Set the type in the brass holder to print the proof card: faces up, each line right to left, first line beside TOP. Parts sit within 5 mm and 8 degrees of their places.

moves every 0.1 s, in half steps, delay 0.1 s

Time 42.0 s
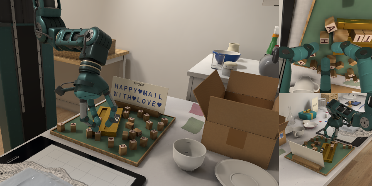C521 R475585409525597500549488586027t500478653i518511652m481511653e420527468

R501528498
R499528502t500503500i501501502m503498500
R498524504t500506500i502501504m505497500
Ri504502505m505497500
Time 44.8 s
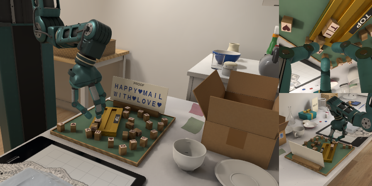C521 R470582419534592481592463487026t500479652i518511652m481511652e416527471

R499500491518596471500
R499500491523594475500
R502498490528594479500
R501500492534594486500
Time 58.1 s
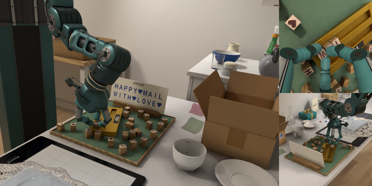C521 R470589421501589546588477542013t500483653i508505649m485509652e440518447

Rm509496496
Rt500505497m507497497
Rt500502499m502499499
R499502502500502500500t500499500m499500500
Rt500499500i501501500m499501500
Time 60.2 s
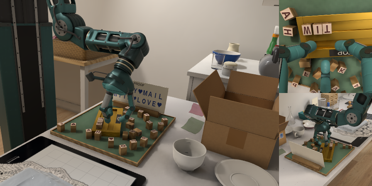C521 R483587426489599500553506585039t500473652i524514652m476514653e438523465

hold
R502502501
R510512497500494500500
R517522496500488500500
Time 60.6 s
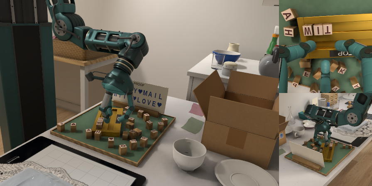C521 R483587426489599500553505585040t500472652i524514652m476514653e438523465

R512526498
R504524500
R500518500
R500512500
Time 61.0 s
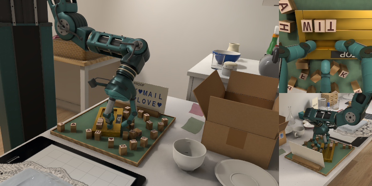C521 R485593426489599500548505587040t500472652i524514652m476514653e440522464

hold
hold
Rt500503500i498499500m503498500
Rt500505500i496498500m504498500
R500502500
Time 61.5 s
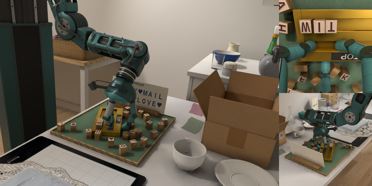C521 R485594426489599500549505587037t500473652i524514652m477513653e440522464

Rt500502499i498499499m504498498
Rt500504498i494496497m508495496
Rt500508496i489494495m512493494
Rt500507497i492495496m511494495
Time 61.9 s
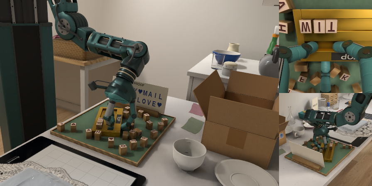C521 R485594426489599500549505587030t500477651i519511651m479512652e440522464

R497500501t500507498i492495497m512493495
R496498500500502500500
R491500501500506500500
R487500501500510500500t500504498
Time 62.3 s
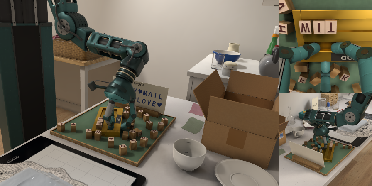C521 R485594426490599500550505586026t500481650i517510650m478513652e440522464

R479500504500514500500
R469502507499520502500t500501500i495498498
R459502509501524503500m514492494
R452502511503526503500i500500499m515491494
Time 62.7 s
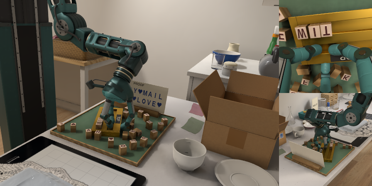C521 R483593427492600500561505579023t500485649i512507648m474515654e438523465

R448504516503528503500t500497501i502501501m514492495
R447504517502528505500t500495502i504502502m513493496
R450504521502526505500i504502502m512493496
R455506520502524505500t500494502
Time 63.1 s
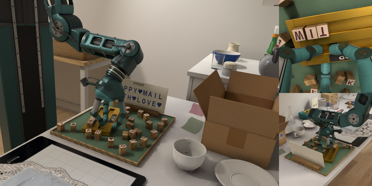C521 R476593428492600502575505566026t500485649i515509650m473516654e434524465

R459506520503520503500m512493496
R462506519505516504500
R467506517505510504500t500496502i498499499m516491494
R472506516t500498502i495497498m518489493
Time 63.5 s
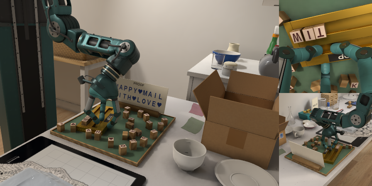C521 R473593429493600503582504558027t500486648i516509650m472516654e432525466

R477506514502504505500t500498501i495497497m519489492
hold
Rt500496502i499500500m518489493
R478506512505500504500i502501501m518490493
hold
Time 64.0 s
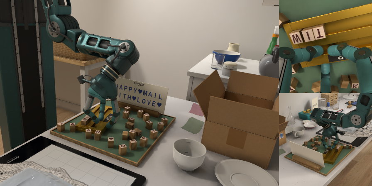C521 R472593430493600503582505556023t500487647i512507648m472516654e432525466

hold
R486504507t500495503
R493502501t500493503i503501501m515491494
R501500498t500490504i507504503m509495497
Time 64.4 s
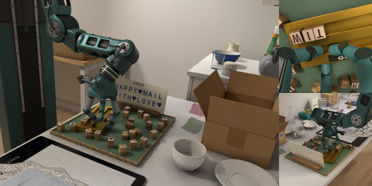C521 R473593429492600504582504557025t500486648i514508648m472516654e433524465

R504498500t500487504i509505504m505497498
R506494500500500500500t500487504i509505503m502499499
R504492500499500497500t500488504i508505503m502499499
R503488499499502493500t500489503i506504502
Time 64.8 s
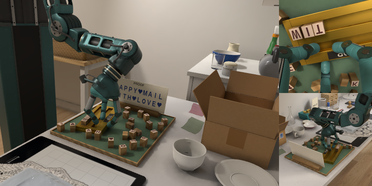C521 R474592429492600504582505557035t500476651i522513652m475514653e434524465

R500482500498502488500t500495502i501501501
R500472500497500481500t500505499i494496498m505497498
R504466495496500479500t500511497i488493496m509495497
R529478477494500482500t500505499i495497499m503498500
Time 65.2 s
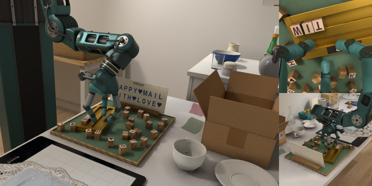C521 R475587429502600502583497556035t500473652i522513652m478512652e428526467

R561492458492502488500t500503501i498499501m501499502
R587498441491504490500t500500501i500500501m500500501
R599500433490504487500t500506498i492495497m508496497
R602500430490504487500t500501499i499499499m502499499
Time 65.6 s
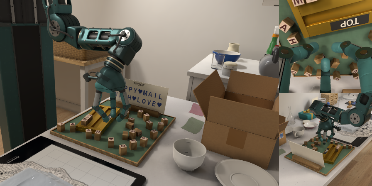C521 R489585419512599496583492555026t500478652i518510652m482511652e441521460

R597498432490504487500t500505499i495497498m506497498
R582498443492504488500t500499501i504502502m497502502
R560500460493504491500t500501500i498499500m501499500
R533500479t500497501i504502502m496502502
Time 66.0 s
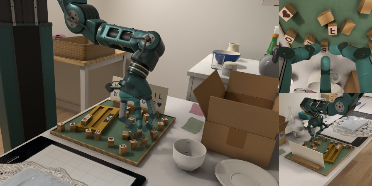C521 R508585405520597490584488553019t500481651i515509651m485509651e456511451

Rt500498501
hold
hold
R500512500
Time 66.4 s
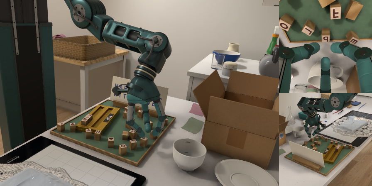C521 R511585404521597488584488553024t500479652i518510652m482510652e458510450

R500526500500498500500
R501530498
R500524500t500503500i498499500m502499500
R500514500t500505500i496498500m504498500
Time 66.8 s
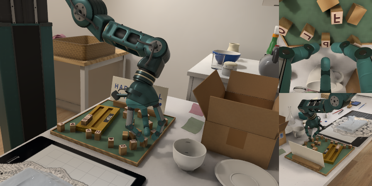C521 R511590403521597488584488554025t500479652i518510652m482510652e460508449

Rt500505500i496497500m504497500
R497502501t500505500i495497500m505497500
R497500501t500502499i497498498m503498498
R499494502t500505497i493496495m506497496
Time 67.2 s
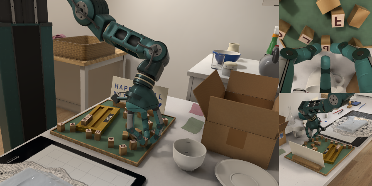C521 R511591404521597488584488553016t500484653i515509653m487507653e460508449

R499482502502502501500t500506496i492495495m505497496
R494458504504516502500t500507497i491495496m505497498
R484444508509534504500
R471458518515558506500
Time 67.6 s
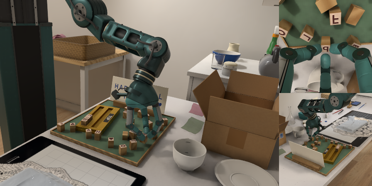C521 R510585404520597489588488546010t500484652i514508652m493504649e458509450

R462482523516578504500
R462496523508574490500
R466500520498562473500
R463502522493560465500
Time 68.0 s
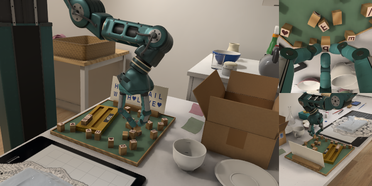C521 R502581409518598487598482497009t500484652i514508652m494503649e451514451

R459500526496570462500
R456500527503582462500
R454500527510588470500
R456500527517590479500
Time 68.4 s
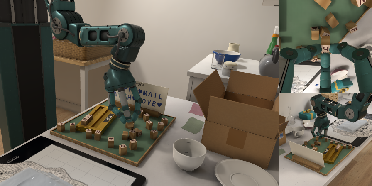C521 R494581414532590471574458448009t500484652i514508652m494503649e433524460

R456500527524590488500
R456500527526590495500
R457500526526590504500
R460500525528590511500
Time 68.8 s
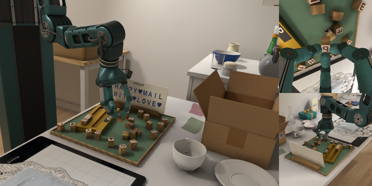C521 R484581420518594469521466408009t500484652i514508652m494503649e426526463

R462500523530588523500
R463500522529586534500
R466500519527580546500
R470502516524572551500
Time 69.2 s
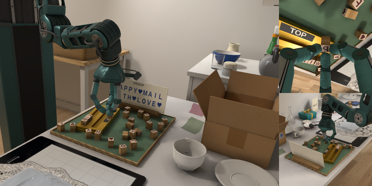C521 R475581426484598489464484408009t500484652i514508652m494503649e430524459

R475500514516558545500
R482500512508540533500
R490500509502520516500
hold
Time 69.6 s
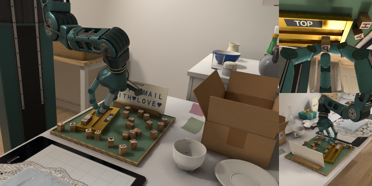C521 R470581429456589510438478425009t500484652i514508652m494503649e435522454

hold
R501500498500500500500
R501500498
hold
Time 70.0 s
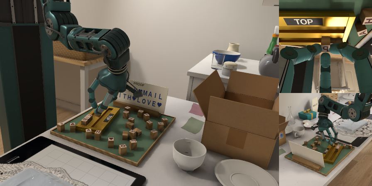C521 R469581429456589511437477426009t500484652i514508652m494503649e435522454

hold
R499514502
R499526502
R500528500
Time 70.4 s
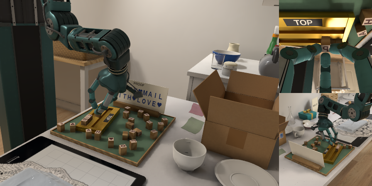C521 R469583430456589511437477426009t500484652i514508652m494503649e435522454

R501522498
R503512499499500497500
R505504498498500495500
R500502500496500483500
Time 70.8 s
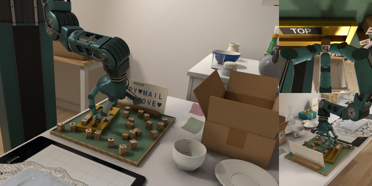C521 R470587429457590510437478426009t500484652i514508652m494503649e435522454

R492502503494500472500
R488504504494500472500
R490506503494500478500
R493508501495500485500
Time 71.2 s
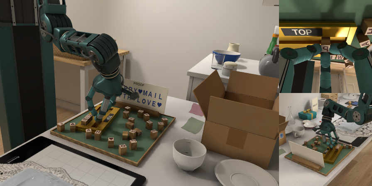C521 R469588430473596507433486427009t500484652i514508652m494503649e426525460

R496506500497500492500
hold
hold
Rt500505498i494496497
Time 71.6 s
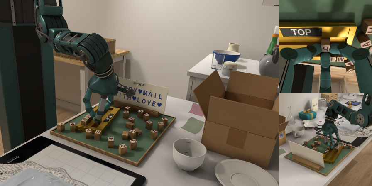C521 R468589430478597505433488427009t500484652i514508652m494503649e424526462

R499500502500502500500t500502499i498499499
Rt500499500i501500500
Rt500499500i501501500m499501500
Rt500498500i501501500m498501500
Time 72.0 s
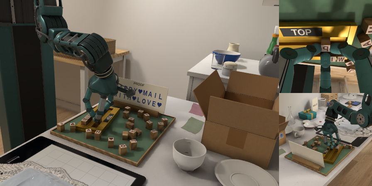C521 R468589430478597505432488427011t500483653i515509653m494503649e424526462

Rt500498500i502501500m497502501
Rm498501500
Rm496503501
Rm494503502
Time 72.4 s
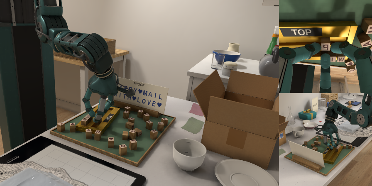C521 R468589430478597505432488427016t500481653i517510653m492505649e424526462

Rm493504503
hold
Rm494503503
R498502499m494503503
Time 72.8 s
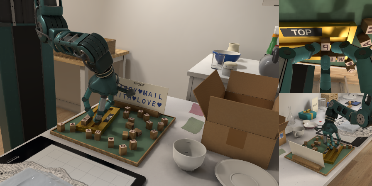C521 R468589430478597505432488427020t500480653i518510653m487507650e424526462

Rm494504503
Rm493504503
hold
R498496499m492505504
R498490499t500499500m491505504
R497480501m491505503
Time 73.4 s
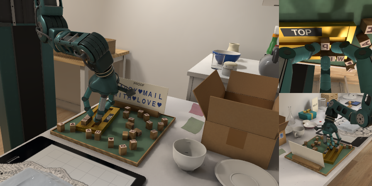C521 R468588430478597505432488427023t500480653i518510653m483510652e424526462

R497474497501504498500t500498500i501501500
R495480474498518484500m501500499
R491492449498536469500
R486500429500548459500m503498499
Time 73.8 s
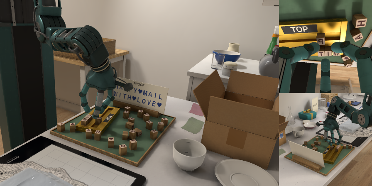C521 R468584424490599506422496437028t500478653i518511653m479512653e420526463

R483502420503554456500m502499499
R485506431505546461500
R490510451505534472500
R496506472502518486500
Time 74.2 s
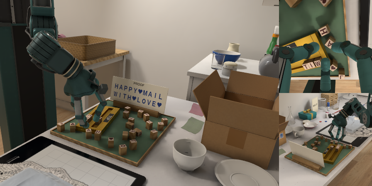C521 R465585410521597508408522467027t500478653i519511653m481511652e416526462

R499502491500506496500
hold
hold
R509510510
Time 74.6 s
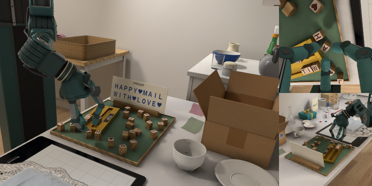C521 R465585409523597507408524469027t500478653i519511653m481511652e416526462

R514520519
R511528515
R504528506t500503500i497498500m502499500
R501518498t500505500i495497500m504498500
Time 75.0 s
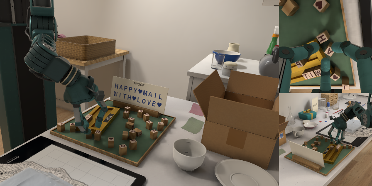C521 R468590412523597508408524469026t500479653i518510653m481511652e416527463

R501508498t500505500m504498500
R498502499t500505500i496498500m504498500
Rt500502499i496498498m503498498
R498492499t500504497i492495495m507496496
